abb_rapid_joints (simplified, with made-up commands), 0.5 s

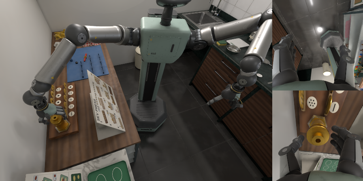R joints -54 142 -17 64 -10 53 7, 539 -653 938, -1 1 -100, -55 83 1, 77, tips 0 -49 145, 23 46 147, 0 46 147, -23 46 146. L joints -23 131 17 122 -59 25 -127, 435 372 1015, 0 0 -100, 0 -100 0, 126, tips 0 76 145, 23 -74 147, 0 -74 147, -23 -74 147. Torso joints 716. Base. Camera 890 -183 1706, -61 2 -79, -2 100 4
T_ROB_R: MoveAbsJ [-54.4,141.6,-17.2,64.2,-10.0,53.3,7.1], v10, fine, tool0;
T_ROB_R: g_MoveTo 76.9;
T_ROB_R: Set_thumb [0.0,-48.7,145.2];
T_ROB_R: Set_index [23.0,46.2,146.8];
T_ROB_R: Set_middle [0.0,45.9,146.9];
T_ROB_R: Set_ring [-23.0,46.3,146.4];
T_ROB_L: MoveAbsJ [-22.8,130.9,16.8,121.7,-59.3,25.1,-126.9], v10, fine, tool0;
T_ROB_L: g_MoveTo 126.1;
T_ROB_L: Set_thumb [0.0,75.7,144.9];
T_ROB_L: Set_index [23.0,-74.1,146.5];
T_ROB_L: Set_middle [0.0,-74.1,146.5];
T_ROB_L: Set_ring [-23.0,-74.1,146.5];
Set_torso [716.4];
Set_base [0.0,0.0,0.0];

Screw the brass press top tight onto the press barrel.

T_ROB_R: MoveAbsJ [-54.4,143.0,-21.2,65.0,-2.5,52.9,-51.0], v40, fine, tool0;
T_ROB_R: Set_thumb [0.0,-48.8,145.3];
T_ROB_R: Set_index [23.0,45.9,146.8];
T_ROB_R: Set_middle [0.0,46.3,146.9];
T_ROB_R: Set_ring [-23.0,46.1,146.8];
